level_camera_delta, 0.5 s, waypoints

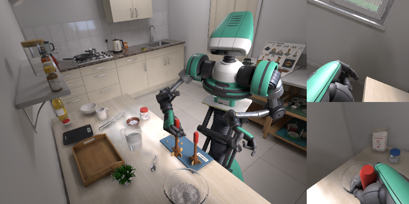R 102 578 673, 64 72 -27, -45 6 -89, 0, tips 16 49 122, 24 50 125, 6 47 124, -10 43 56, -22 42 51. L 427 714 659, -37 57 -73, -89 1 45, 38, tips 15 -10 124, 15 -83 125, 6 -43 74, -10 -40 66, -21 -39 60. Base. Camera 855, -4 49 87, 100 8 0

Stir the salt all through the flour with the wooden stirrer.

R502495377499540500500t505533479i494479489m498483489r500500500l501499501 L500500500500500500499t500500500i500501500m500500499r500501499l500500499 B500501500
